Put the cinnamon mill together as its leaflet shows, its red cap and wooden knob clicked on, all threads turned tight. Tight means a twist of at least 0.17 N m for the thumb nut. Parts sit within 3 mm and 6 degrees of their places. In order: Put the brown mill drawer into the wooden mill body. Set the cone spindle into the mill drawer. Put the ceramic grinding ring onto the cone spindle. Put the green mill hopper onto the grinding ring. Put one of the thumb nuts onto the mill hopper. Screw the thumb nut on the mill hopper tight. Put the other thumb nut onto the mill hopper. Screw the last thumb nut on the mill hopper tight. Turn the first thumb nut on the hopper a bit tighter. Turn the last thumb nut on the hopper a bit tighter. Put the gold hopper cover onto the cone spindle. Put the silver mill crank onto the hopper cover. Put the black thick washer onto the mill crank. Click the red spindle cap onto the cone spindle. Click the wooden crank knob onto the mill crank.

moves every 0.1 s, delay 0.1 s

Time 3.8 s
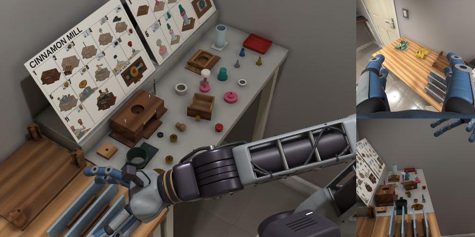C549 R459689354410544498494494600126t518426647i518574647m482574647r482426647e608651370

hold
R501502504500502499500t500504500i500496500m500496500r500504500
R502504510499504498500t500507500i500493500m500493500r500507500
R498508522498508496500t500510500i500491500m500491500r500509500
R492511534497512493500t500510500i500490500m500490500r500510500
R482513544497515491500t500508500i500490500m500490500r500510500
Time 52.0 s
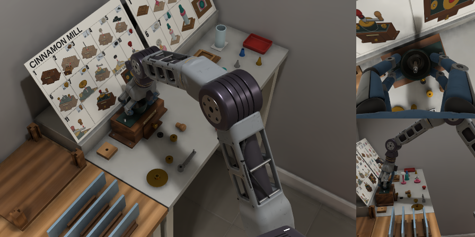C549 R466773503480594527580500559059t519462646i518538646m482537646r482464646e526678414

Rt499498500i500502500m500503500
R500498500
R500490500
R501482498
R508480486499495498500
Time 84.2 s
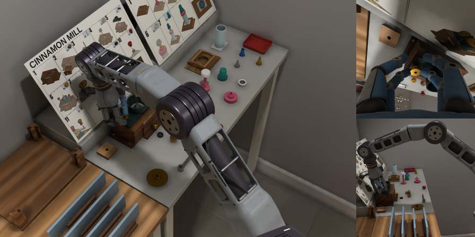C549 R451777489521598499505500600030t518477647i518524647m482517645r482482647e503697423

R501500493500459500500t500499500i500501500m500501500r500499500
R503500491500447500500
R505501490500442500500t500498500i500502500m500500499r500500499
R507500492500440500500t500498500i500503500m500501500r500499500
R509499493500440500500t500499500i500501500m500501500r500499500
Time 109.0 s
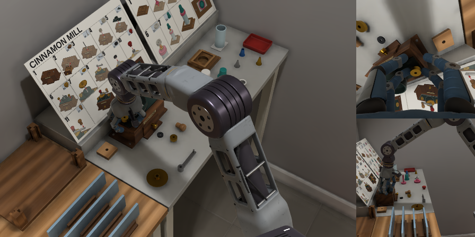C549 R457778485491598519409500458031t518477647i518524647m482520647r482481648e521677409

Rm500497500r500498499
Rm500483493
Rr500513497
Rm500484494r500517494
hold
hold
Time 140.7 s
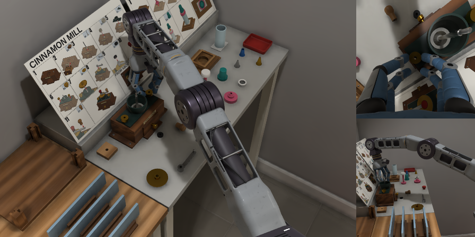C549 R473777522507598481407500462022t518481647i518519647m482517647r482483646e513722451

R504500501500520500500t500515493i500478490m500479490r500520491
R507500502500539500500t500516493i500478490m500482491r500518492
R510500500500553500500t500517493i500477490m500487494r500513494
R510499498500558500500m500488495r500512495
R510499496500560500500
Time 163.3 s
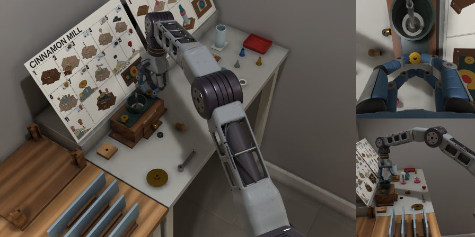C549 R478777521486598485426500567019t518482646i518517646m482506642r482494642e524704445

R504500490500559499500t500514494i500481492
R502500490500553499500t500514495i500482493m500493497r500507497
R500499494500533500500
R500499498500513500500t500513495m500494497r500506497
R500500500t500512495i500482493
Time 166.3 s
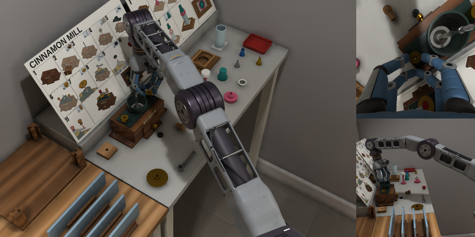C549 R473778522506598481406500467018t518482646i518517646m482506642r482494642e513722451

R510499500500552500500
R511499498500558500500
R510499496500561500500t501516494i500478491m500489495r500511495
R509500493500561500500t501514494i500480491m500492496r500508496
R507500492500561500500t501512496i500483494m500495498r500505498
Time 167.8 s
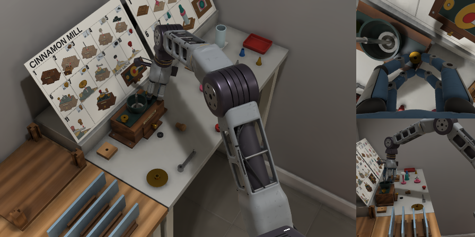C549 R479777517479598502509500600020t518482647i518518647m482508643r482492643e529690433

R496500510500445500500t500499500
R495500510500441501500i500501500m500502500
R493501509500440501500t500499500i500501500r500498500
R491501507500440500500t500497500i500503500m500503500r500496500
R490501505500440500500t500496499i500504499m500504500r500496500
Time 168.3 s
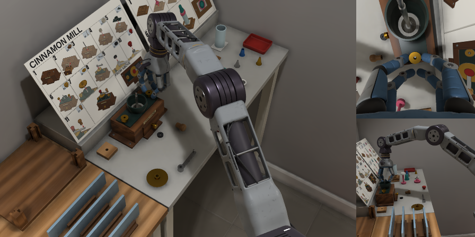C549 R477777521487598484420499560024t518479647i518520647m482509643r482491643e524704444

R490501503500440500500i500502499
R490501501500442500500t501500500i500501500m500507502r500493502
R490500499500448500500t500501500m500508502r500492502
R494500499500467500500m500508502r500492502
R498500499500486500500
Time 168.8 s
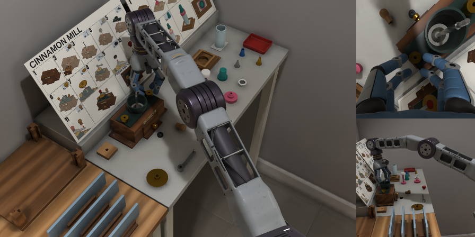C549 R473777522506598481406500467030t518477646i518523646m482518645r482482645e514721451

Rm500503501r500497501
Rr500498501
Rt501501500i500499500m500500501r500500501
R500500500500501500500t501504500i500495500m500496500r500504500
Rm500496500
Rt500504500i500495500m500495500r500505500
R500500500500501500500t500502499i500497499m500497499r500503499
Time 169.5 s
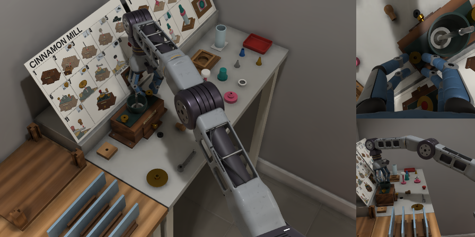C549 R473777522507598481407500462025t519480646i518520646m482520646r482480646e513722451

Rt500508497i500488495m500489496r500511496
R500500500500504500500t500514494i500479491m500481492r500519492
R503500501500520500500t500516494i500477490m500481491r500519491
R507499501500539500500t500518493i500477490m500486494r500514494
R510499500500553500500r500511495
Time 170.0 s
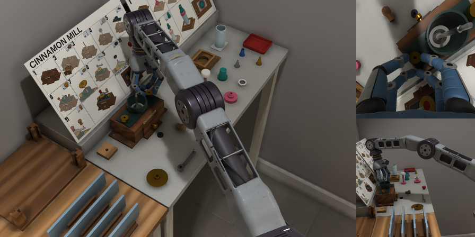C549 R473778522505598480404500473019t519481646i518516645m482506642r482494642e514721451

R511499498500558500500m500489495
R510499496500560500500
R509499494500561500500
R508499492500561500500
R506499491500561500500
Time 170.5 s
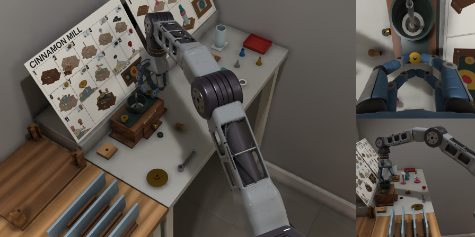C549 R478777521486598485426500567018t519482646i518517646m482505642r482494642e524704445

R504499490500559500500
R502499490500553500500
R500499494500533500500
R500500498500513500500
R500500500
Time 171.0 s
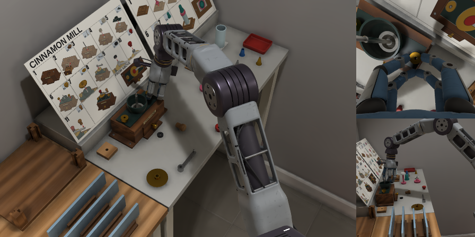C549 R479777517479598502509500600018t519483646i518517646m482505642r482494642e529690433

hold
R500499501500496500500t500512495i500482493m500492496r500508496
R499500504500479500500t500504499i500494498m500497499r500503499
R499500508500459500500t500499500i500501500m500501500r500499500
R497500510500446500500
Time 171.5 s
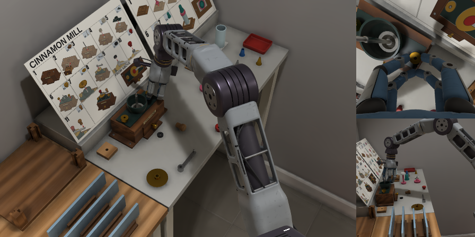C549 R479777517479598500499500600019t519482646i518518646m482506642r482494642e529691434

R495500510500441500500m500501500
R493501509499440500500t500500499i500501500r500499500
R492501507499440500500t500498499i500503500m500502500r500497500
R490501505500440501500t500498499i500503500m500503500
R489500503500440501500t500498500i500502500
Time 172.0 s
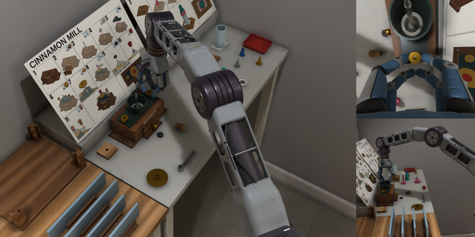C549 R477777521489598482415500552024t519479646i518520646m482508643r482492642e522708447

R489500501500442500500m500508502r500492502
R490501499500447500500t500500501m500510503r500490503
R494500498500466500500m500510503r500491503
Ri500501500r500494502
Rm500504501r500496501
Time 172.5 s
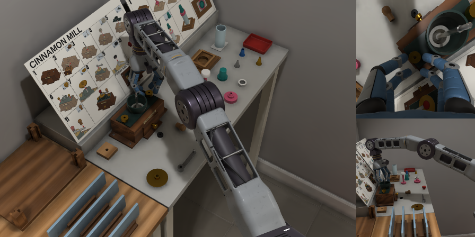C549 R472777522507598481407499464028t519478646i518522646m482518645r482482645e513722451

hold
Rt500501500i500499500m500500501r500500501
Rt500505500i500496500m500496500r500503500
Rm500496500r500504500
Rt500499500i500496500m500495500r500504500
R500500500t500502499m500498499r500502499
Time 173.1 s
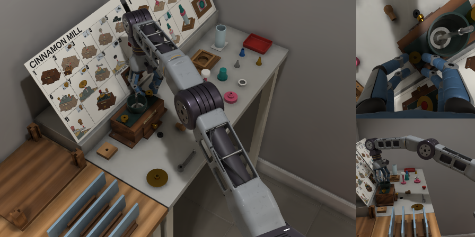C549 R473777522507598481407500463024t519480647i518520646m482520646r482480646e513722451

R500500500500501500500t500507497i500491497m500492497r500508497
R501500501500504500500t500513496i500486495m500487495r500513495
R504500501500520500500t500513496i500484494m500486495r500514495
R507500501500539500500t500513495i500483493m500490496r500510496
R510499500500553500500t500514495i500483493m500494497
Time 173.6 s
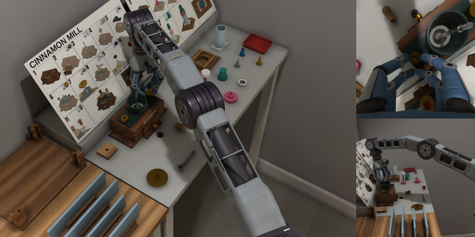C549 R473777522506598481406500467020t519482646i518518646m482508643r482491643e514721451

R511500498500558500500t500514495i500481492m500493497r500507497
R510500496500560500500t500515494
R509499494500561500500t500515494i500480491m500492496r500508496
R507499492500561500500t500516494i500479491m500491496r500509496
R506499491500561500500t500517493i500478490m500489495r500510495
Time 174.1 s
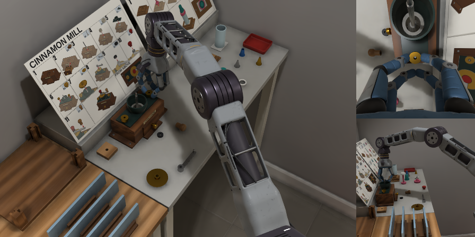C549 R478777521486598485426500567019t518482646i518517646m482506642r482494642e524704445

R503500490500559500500i500477490r500511495
R501500490500553500500
R500499494500534500500
hold
Rt500516494i500478491m500491496r500509496
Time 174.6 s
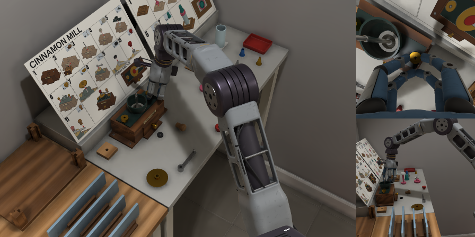C549 R479777517478598502509500600019t518483646i518517646m482505642r482494642e529690433

hold
R499500501500496500500t500511496i500484494m500494497r500506497
R499500504500479500500t500504498i500494498m500498499r500502499
R499500508500459500500t500500499i500501500m500500499r500500499
R497500510500445500500t500499500m500501500r500499500
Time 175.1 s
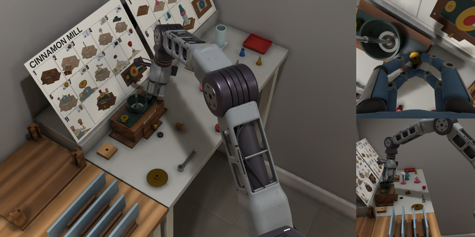C549 R479777517479598501506500600019t518482646i518517646m482506642r482494642e529691434

R495500510500441500500i500501500
R493501509500440500500t500499500i500501500m500501500r500499500
R492501507500440500500t500498500i500503500m500503500r500497500
R490501505500440500500t500497499
R490500503500440500500i500501499
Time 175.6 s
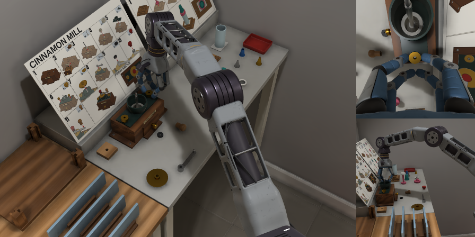C549 R477777521489598483414500552025t518479647i518520646m482508642r482491642e522708447

R490501501499442500500t500499500i500501500m500507502r500493502
R490500499499447500500t500501500m500510503r500491503
R494501499500467500500t500501501m500510504r500491504
R498499499500487500500m500507502r500493502
Rm500504501r500496501
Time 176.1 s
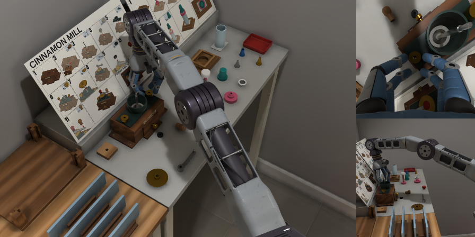C549 R472777522507598481407500464028t518478646i518522646m482518645r482482645e513723451

hold
R500500500t500502500i500499501m500499501r500501501
Rt500506500i500496501m500496501r500504501
Ri500495500
Rt500501499i500498499m500498499r500501499
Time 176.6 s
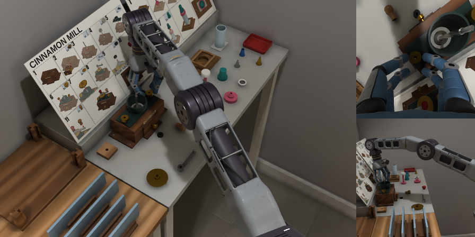C549 R473777522508598481407500462025t518480647i518521647m482520647r482480647e513723451

Rt500505497i500492497m500492497r500507497
R500500500500501500500t500512495i500483493m500484493r500515493
R501500500500504500500t500517493i500476490m500478490r500522491
R504500500500521500500i500478490m500484492r500516493
R507500501500539500500t500518493i500476490m500489495r500512495
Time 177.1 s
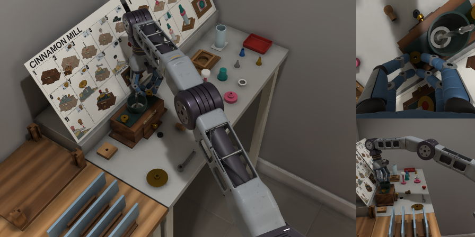C549 R473777522507598480407500463019t518482646i518518646m482508643r482491642e513723451

R510499500500552500500i500477490
R510500498500558500500
R510499496501561500500
R509500494500561500500t501517493i500478490m500490495r500510495
R507500492500561500500t501516494i500479491m500491496r500509496
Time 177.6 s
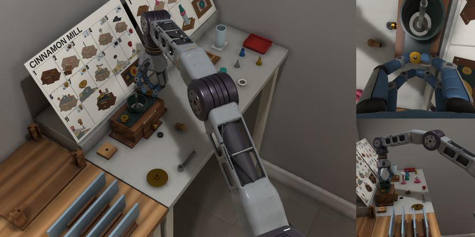C549 R477777522489598482413500550018t518483646i518517646m482506642r482494642e522709447

R505500491500560500500t500515494i500480492m500492497r500508497
R503499490500559499500i500481492r500507497
R502500490500553500500t500514494i500482493m500493497r500506497
R500500494500534500500t501513495i500483493m500494497r500505497
Ri500484494m500495498r500504498
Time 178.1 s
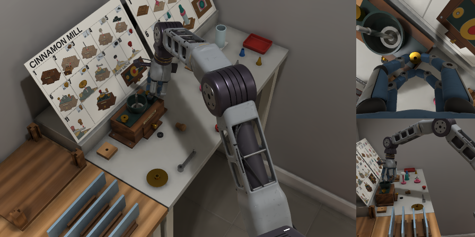C549 R479777518479598497490501600018t518482646i518517646m482506642r482494642e529691434

Rt500512496m500496498
Rm500495498
R500500501500496500500t500510497i500488496m500496499r500504499
R499500504500479500500t500503499i500496499m500499500r500501500
R498500508500459500500t501500500i500501500m500500499r500500499
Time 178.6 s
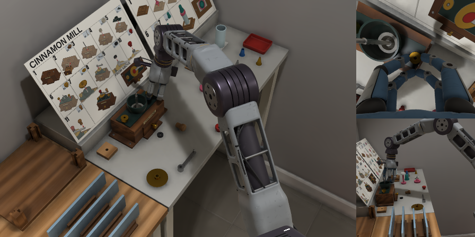C549 R479777517479598501509500600019t518482647i518517646m482506643r482493642e529690433

R496501510500446500500t500499500m500501500r500499500
R495500510500441500500i500501500
R494501509500440500500t500500499m500501500r500499500
R492500507500439501500t500498499i500503500m500503500r500497500
R490501505500439501500t500497499i500503500m500504500r500496500
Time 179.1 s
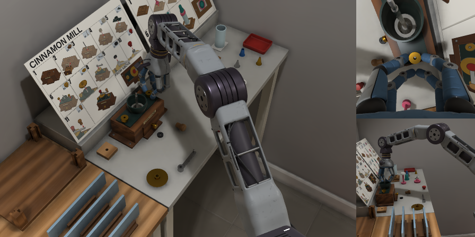C549 R478777521486598485428500569023t518480647i518519646m482507643r482492643e524704444

R489501503500440500500r500497500
R489501501500442500500t500499500i500501500m500508502r500493502
R490500499500448500500m500509503r500492503
R495500499500467500500m500509503r500492503
R498500499m500506502r500494502
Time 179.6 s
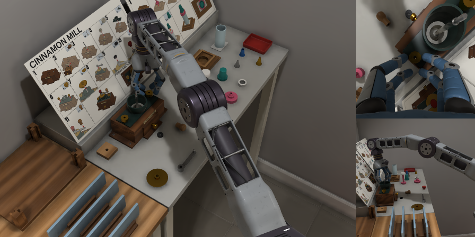C549 R473777522505598480404499473029t518477646i518522647m482516645r482484644e514721451

R500499500500498500500m500504501r500496501
R500500500
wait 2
Rt500501500i500498500m500499500r500501500
Rt500504500i500495500m500495500r500504500
hold
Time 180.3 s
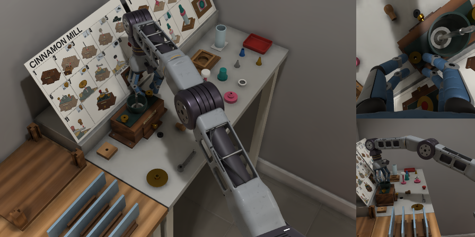C549 R473778522507598481407500462028t518477646i518522647m482522646r482478646e513722451

R500500500500501500500t500504500i500496500m500495500r500504500
Rt500499500i500499500m500499500r500501500
R501500500500504500500t500506498i500490496m500492497r500508497
R504500501500520500500t500512495i500481492m500483493r500517493
R507500502500539500500t500517493i500475489m500478490r500522490
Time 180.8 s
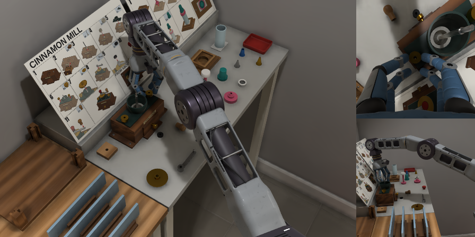C549 R473777522507598481407500464023t518480646i518519647m482517646r482483646e513722451

R510500500500552500500i500477490m500484492r500515493
R511499498500558500500t500517494i500475490r500512495
R511499496500561500500i500476490
R509500494500561500500i500475489
R508500492500561500500m500489495
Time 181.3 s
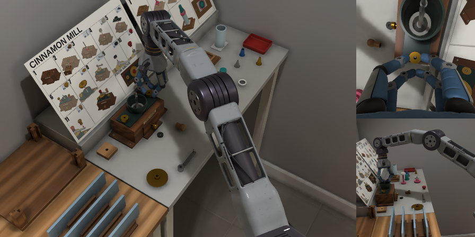C549 R477778522489598482413500550018t518482646i518517646m482505642r482494642e522708447

R506500490500560500500t500516493i500477490m500490495r500510495
R503500490500559500500t500515494i500478491m500491496r500509496
R501500490500553500500t501514495i500479492m500492497r500507497
R500500494500534500500i500480492
Rt501513495m500493497r500506497
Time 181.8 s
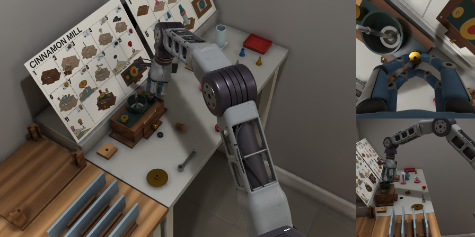C549 R479778518479598500499500600018t518482646i518517647m482506642r482494642e529691434

R500500500t501511496i500482493m500494498r500505498
Rt500510497i500484494m500496499r500503499
Rt500507498i500488496m500498499r500502500
Rt500503499i500496499m500499499r500501499
Rt500500499i500501500m500500499r500500499
hold
Rt500499500m500501500r500499500
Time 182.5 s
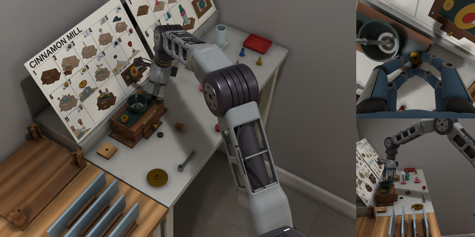C549 R479777517479598502510500600022t518481646i518519647m482507643r482493643e529690433

Ri500501500m500501500r500499500
Rt500497500i500503500m500503500r500497500
Rt501494500i500506500m500509502r500491502
Ri500504500m500512503r500488503
Rt500498500i500502499m500511503r500489503
R500499500t500501500m500508502r500492502
R500492500t500502500
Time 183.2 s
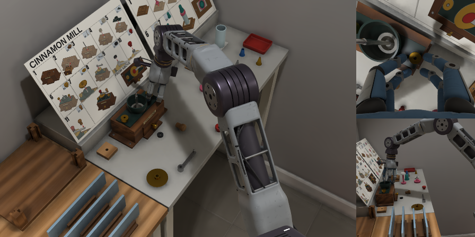C549 R479777517479598502510500599033t519475647i518524647m482517645r482483645e529690433

R500484500
R500478500m500502500
R500477500
R500480500
R500485500
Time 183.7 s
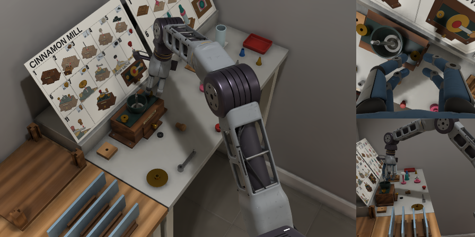C549 R479769517479598502510500599031t518477647i518524646m482523646r482477646e530688431

R500492500
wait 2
Rr500499500
Rt500493502i500507502m500507502r500492502
Rt500476505i500523505m500523505r500476505
Rt500460502i500539502m500539502r500460502
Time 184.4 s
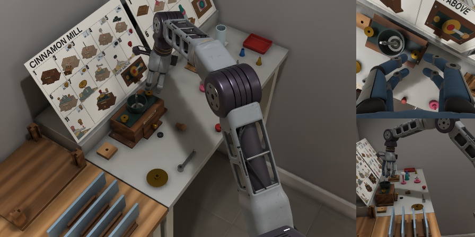C549 R479765517479598502510500599031t518476647i518524646m482524646r482477646e530688431

Rt500462498i500541498m500541498r500459498
Rt500476496i500529495m500529495r500471495
Rt500486496
Rt500493498
Ri500502500r500498500
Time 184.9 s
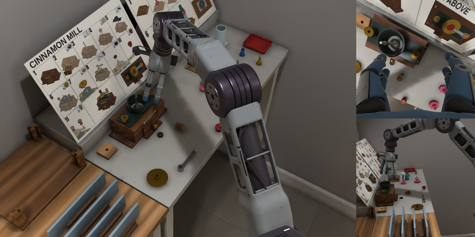C549 R479765517479598502510500599126t518429647i518572647m482572647r482428647e530688431

Rt500501500i500499500m500499500r500501500
R500497500500501500500t500512500i500495500m500496500r500505500
R499494499500502499500t500514500i500492500m500492500r500508500
R498491498500503499500t500511500i500490500m500491500r500510500
R498490497500503500500t500507500i500490500m500490500r500510500
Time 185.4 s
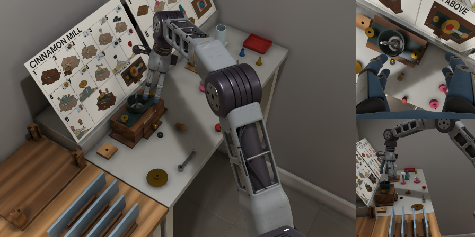C549 R479764517479598502511500599117t518436647i518568647m482569647r482431647e530687430

R497491495500505500500t500505500i500490500m500490500r500510500
R494493492500508499500t500505500i500490500m500489500r500510500
R491496488499511499500t500505500i500489500m500489500r500511500
R490497486499512499500t500505500i500488500m500489500r500512500
R489498485500514499500t500506500i500488496m500489496r500512496
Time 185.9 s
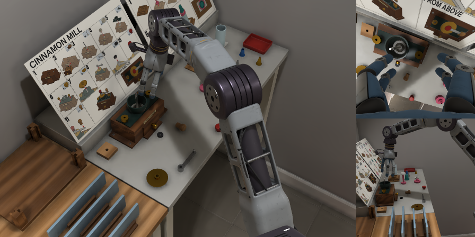C549 R477760513481598504523500597091t518445647i518553647m482553647r482447647e529685427

R489499484500515499500t500507500i500489491m500488492r500511492
R489501485500515499500t500508499i500489487m500489488r500511488
R490502486499515499500t500508496i500490488m500490488r500510488
R490502486500516499500t500509492i500490493m500490492r500510492
R491502486500516499500t500509489i500491497m500490496r500509496
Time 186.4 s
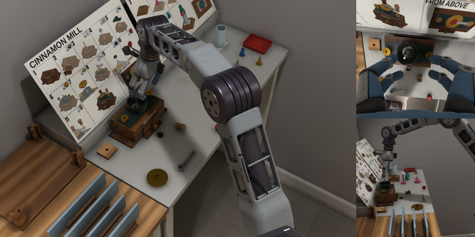C549 R471760506484598508547501588060t518457645i518533634m482534635r482467635e527681420

R490502486500516500500t500509488i500498499m500497499r500502499
R491504487500516500500t500509492i500497499m500497499r500503499
R491504486500516500500t500508496m500498500r500503500
R490504486501516500500t500507499i500497500
R490504486501516500500t500496503i500496499m500496499r500504499
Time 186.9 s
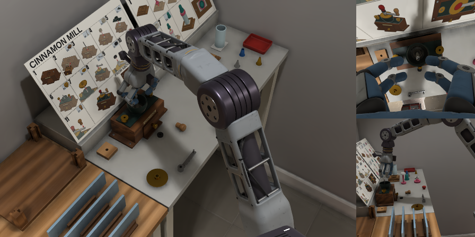C549 R466762499487598512571500571038t518472631i518526631m482526631r482474631e526679415

R490505487501516500500t500502500i500499500m500499500r500501500
R491506487500515500500
R490506486501515500500r500499500
R491506487501514501500
R492508488501512501500
